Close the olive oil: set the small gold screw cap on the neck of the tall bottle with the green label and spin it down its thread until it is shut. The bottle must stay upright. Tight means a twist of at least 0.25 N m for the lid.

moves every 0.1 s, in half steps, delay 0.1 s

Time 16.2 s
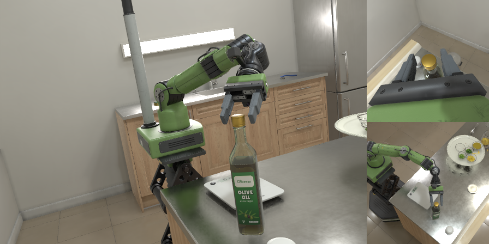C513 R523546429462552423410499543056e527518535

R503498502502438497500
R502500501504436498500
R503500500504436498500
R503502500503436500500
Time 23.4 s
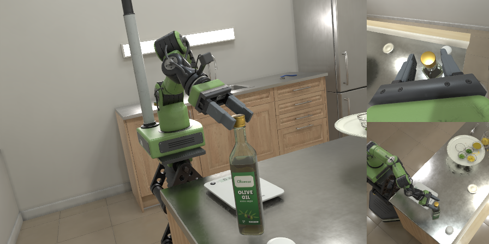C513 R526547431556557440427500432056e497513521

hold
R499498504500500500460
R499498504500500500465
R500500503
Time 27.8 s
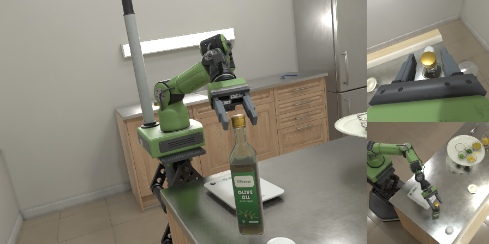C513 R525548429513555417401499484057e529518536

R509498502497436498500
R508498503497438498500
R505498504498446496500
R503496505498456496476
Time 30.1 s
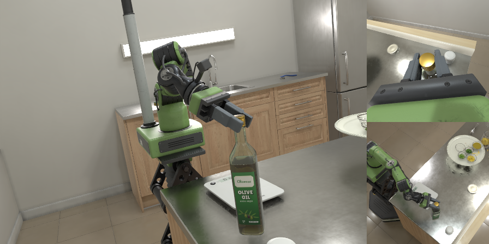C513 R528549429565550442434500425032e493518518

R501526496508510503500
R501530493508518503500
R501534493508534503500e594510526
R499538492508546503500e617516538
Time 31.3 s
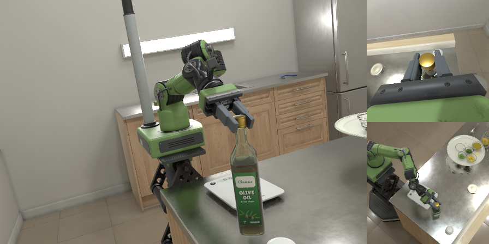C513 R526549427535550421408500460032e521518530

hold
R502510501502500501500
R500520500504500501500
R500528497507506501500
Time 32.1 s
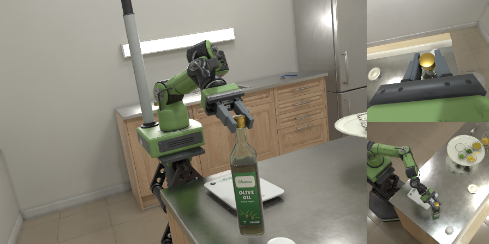C513 R526549427525550417404500471032e524519532

R498544493509546502500
R498546493509546502500
R497546495509548502500
R495546496509546502500
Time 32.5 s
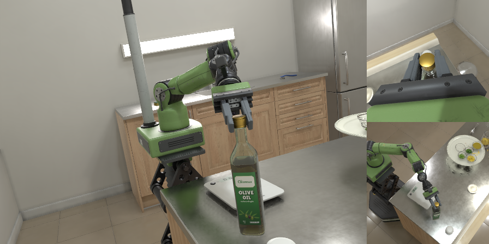C513 R525549427496550414400499504032e532521537

R495544496509540502500
R495538496507530501500
R497524498506516499500
R497510498503506500500
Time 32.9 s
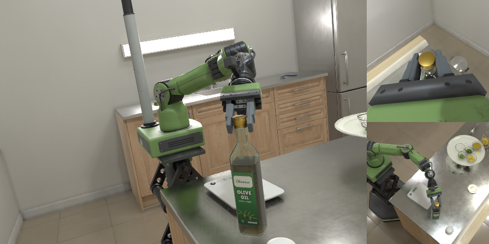C513 R524550427474550418404499529036e531523536

R497502498500502500500
R497500500498500499500
hold
R497498500
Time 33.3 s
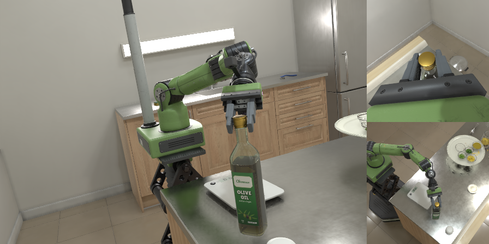C513 R524550427474550418405499530036e532522537

hold
hold
R497498500500500500511
hold
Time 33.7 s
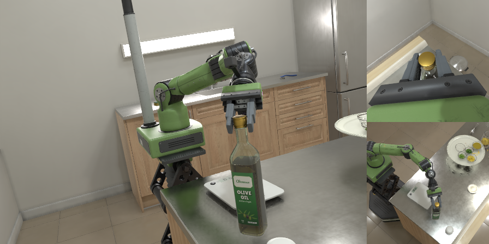C513 R524550427474550418405499530036e532522537

hold
hold
hold
hold
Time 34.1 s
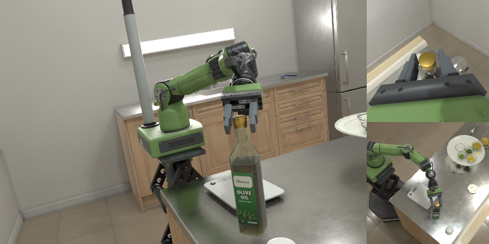C513 R524550427474550418405499530047e532522537

R498494503
R499486504500500497500
R499484504
hold
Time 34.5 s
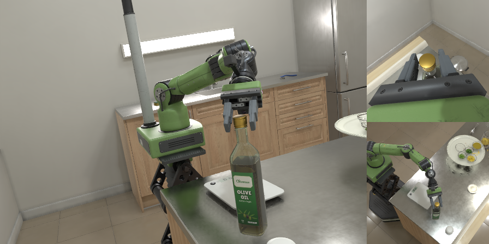C513 R524549427474550418405500530047e531522537

hold
hold
hold
hold
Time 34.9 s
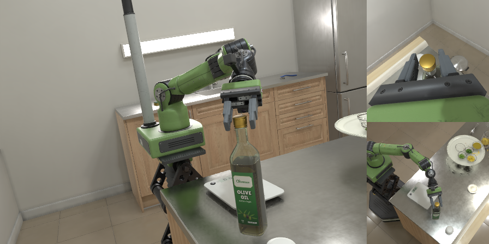C513 R524548427474551418405500530047e531521537

R496498502
hold
hold
hold
R499496504498502499494
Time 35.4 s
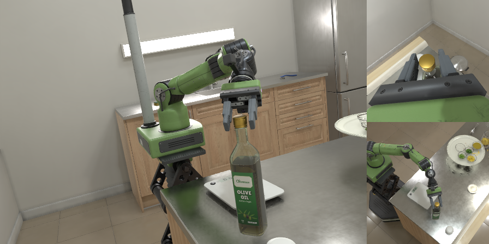C513 R524549427474550418405500530047e531521537

R499494507498502499486
hold
hold
hold
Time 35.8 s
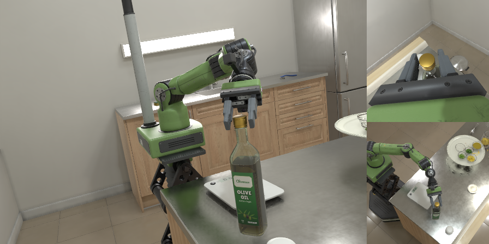C513 R524548428474550418405501531037e532521538

R499500502
R497506500
R497512500
R497512500502500501500
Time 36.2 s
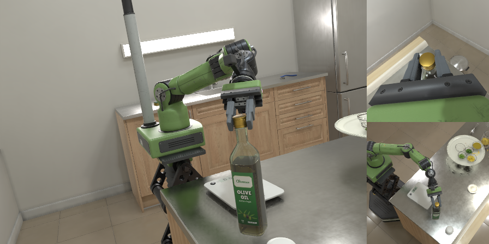C513 R524549428474550418405501531033e532521538

R499512502
R499512502503500500467
hold
hold
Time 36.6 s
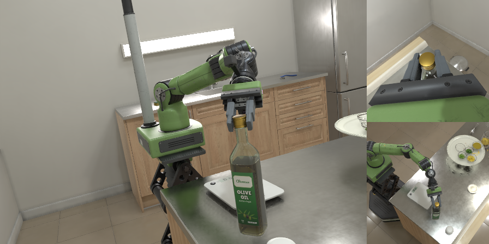C513 R524549428473550417405500531033e532522538

hold
hold
hold
R499506502503492500500
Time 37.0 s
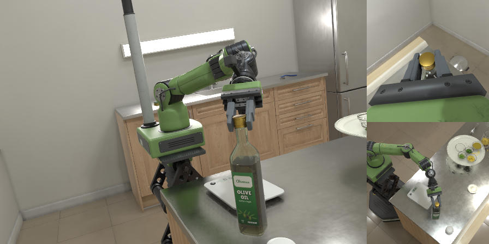C513 R524549428473550417405500531032e532522538

R500500503501482498500e513510510
R503500500500464500500
R506500499500448500500
R506500502500440500500
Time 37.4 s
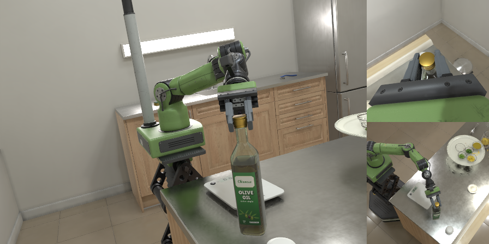C513 R525549427490550414401500512032e534523539

R506500502500438500500
R506500502500440500500
R506500502500440500500
R508500503500438500500
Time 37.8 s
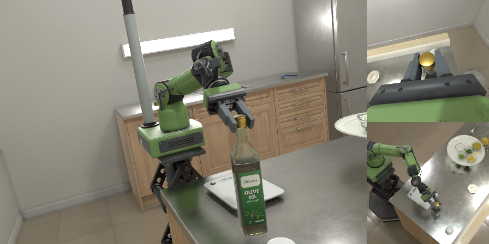C513 R527549428528550418405500468032e528520534

R506498505500440500500
R502498507500456500500
R499500507500474500500
R502510504502488501500
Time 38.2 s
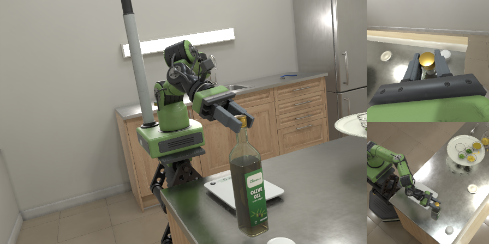C513 R528549428556550433423500436032e508518523

R503520500504496501500
R501524498506506502500
R501528496506518502500
R499530494506536502500
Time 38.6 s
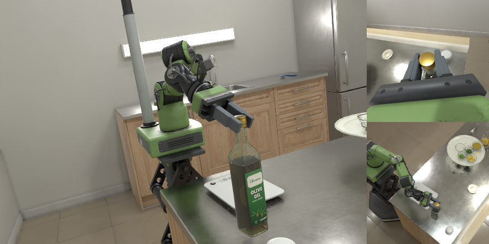C513 R528549428556550433423500436032e504518521

R499532494509550502500
R498532496509556502500
R498534496509558502500
R497534498507558501500
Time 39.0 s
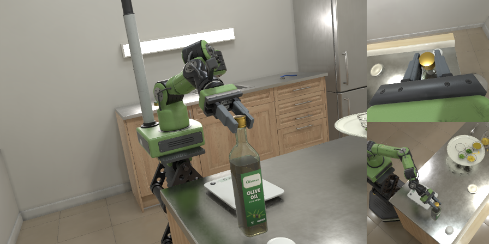C513 R526549428529550419406500466032e522519530

R497536498507556501500e551534532
R497536498507556501500
R497536498507556501500
R497536498507548501500
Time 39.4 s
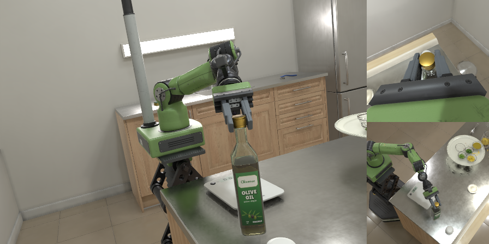C513 R525549428493550414400500508032e533522538

R497534498507538501500
R497526498506524499500
R498518499504508498500
R498510499501502498500
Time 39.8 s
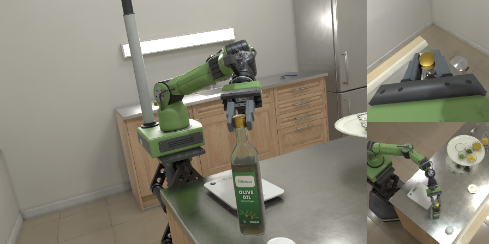C513 R524549428474550418405500530032e532522537

R498502499
hold
R497500500498500499500
hold
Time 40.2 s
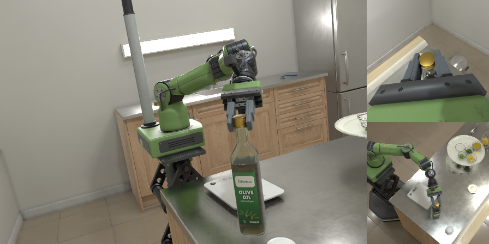C513 R524549428474550418405500531032e532522537

hold
R500500500500492500500
R501500498500482500500
R504500498500464500500
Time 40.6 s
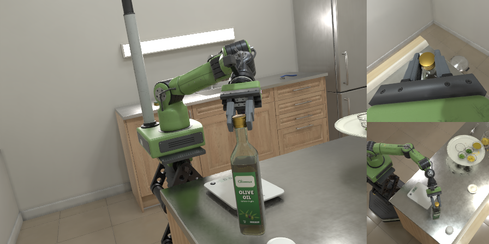C513 R524549428477550417404500527032e533522538

R506500499500448500500
R506500502500440500500
R506500502500440500500
R506500502500440500500e446488458
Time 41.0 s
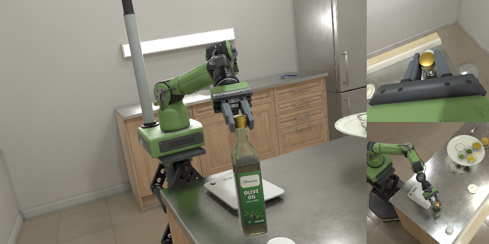C513 R526549428510550414401500489032e533522538

R506500502500438500500
R506498505500438500500
R505498507500442500500
R503498505498456499500
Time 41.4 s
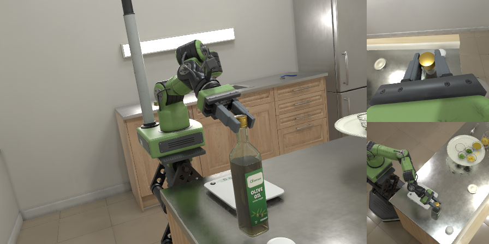C513 R528549428546550427415500447032e518519528

R501500506500472500500
R502510504502488501500
R502520501504498501500
R501526498506508502500
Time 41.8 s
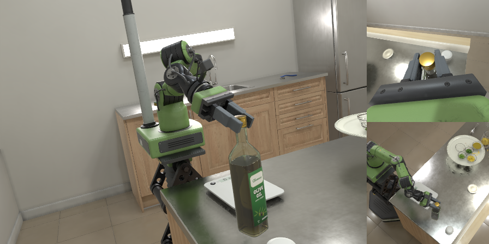C513 R528549428558550435425500433032e504518521

R501530496506518502500
R499532494506534502500
R499532494509550502500
R498534496509556502500e597524548
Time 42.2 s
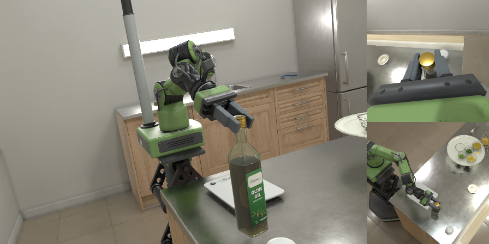C513 R527549428546550426415500447032e512518525

R500534497509558502500
R498536496509558502500
R497536498507556501500
R494538498508556499500
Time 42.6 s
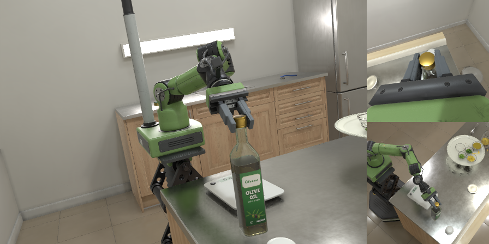C513 R526549428512550414401500487032e529521535

R497538498510556500500
R497538498507548501500
R498534499507538501500
R498526499506524499500
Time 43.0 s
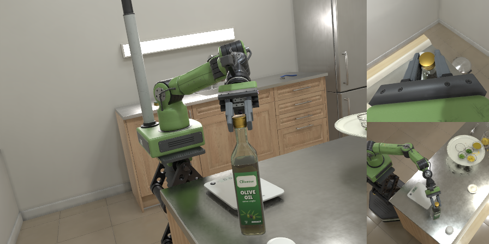C513 R524549428479550416403500524032e533523538

R498518499503508500500
R498510499501502498500
R498502499500502500500
R498500499
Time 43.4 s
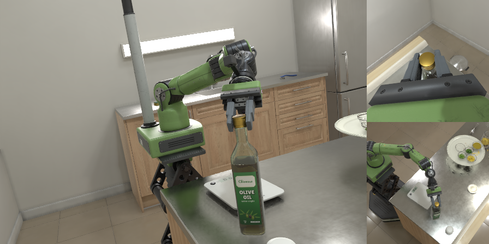C513 R524549428474550418405500530032e532522537

hold
hold
R497500500498500499500
hold
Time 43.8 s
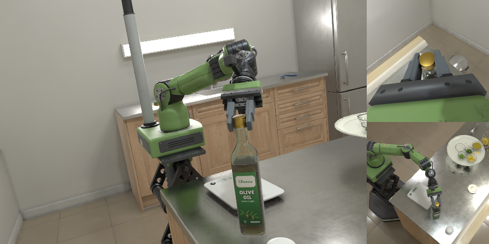C513 R524549428473550418405500531032e532522537

hold
hold
R497498500
R498498503
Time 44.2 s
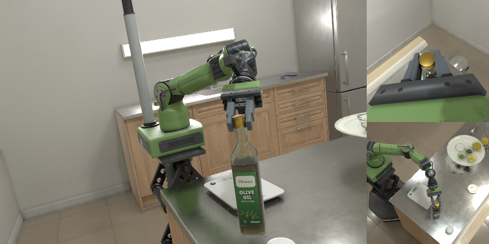C513 R524549428474550418405500531032e532522537

hold
hold
R496496502500502500530
hold
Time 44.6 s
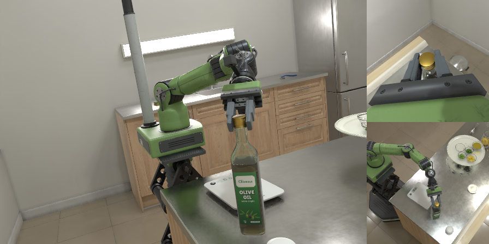C513 R524549428473550418405500531032e533522538

hold
hold
hold
hold
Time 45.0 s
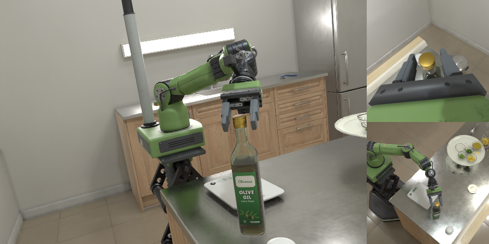C513 R524549428473550418405500532061e532522538

R500496503
R503486512
R506474525500498500500
R509458537501496498500
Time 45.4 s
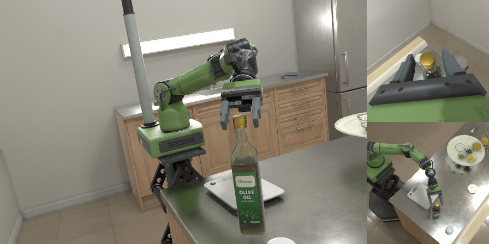C513 R525547430473550418405500531062e533522539

R510446546504494498500
R511438547506494499500
R509438543506494499500
R505448532504494498500
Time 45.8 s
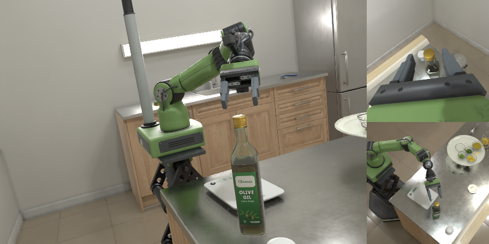C513 R527536439477553418404500527062e537514546

R503462522504496498500
R500480510
R499492504
hold
